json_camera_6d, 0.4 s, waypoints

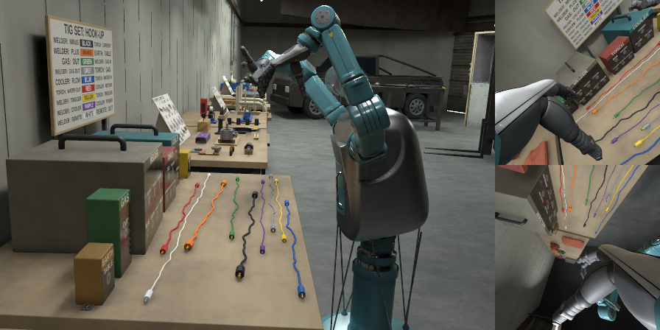R -5 -340 1619, -46 -27 -84, 17 91 -38, 96, tips 15 -12 123, 24 105 124, 6 106 125. L 100 -198 1342, -3 98 21, 100 4 -5, 96, tips 15 12 123, 23 -106 124, 6 -106 125. Base. Camera 1324, 3 -98 -21
{"right": {"position": [-0.005, -0.340, 1.619], "rotation": [-0.870, 0.318, 0.377, 0.168, 0.909, -0.380], "gripper": 0.096, "thumb": [0.015, -0.012, 0.123], "index": [0.024, 0.105, 0.124], "middle": [0.006, 0.106, 0.125]}, "left": {"position": [0.100, -0.198, 1.342], "rotation": [0.054, -0.207, 0.977, 0.998, 0.038, -0.047], "gripper": 0.096, "thumb": [0.015, 0.012, 0.123], "index": [0.023, -0.106, 0.124], "middle": [0.006, -0.106, 0.125]}, "base": [0.000, 0.000, 0.000]}

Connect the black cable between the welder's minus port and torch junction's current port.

{"right": {"position": [-0.114, -0.312, 1.755], "rotation": [-0.003, 0.977, 0.215, 0.113, 0.214, -0.970], "gripper": 0.096, "thumb": [0.015, -0.012, 0.123], "index": [0.024, 0.105, 0.124], "middle": [0.006, 0.106, 0.125]}, "left": {"position": [0.100, -0.198, 1.342], "rotation": [0.054, -0.207, 0.977, 0.998, 0.038, -0.047], "gripper": 0.096, "thumb": [0.015, 0.012, 0.123], "index": [0.023, -0.106, 0.124], "middle": [0.006, -0.106, 0.125]}, "base": [0.000, 0.000, 0.000]}
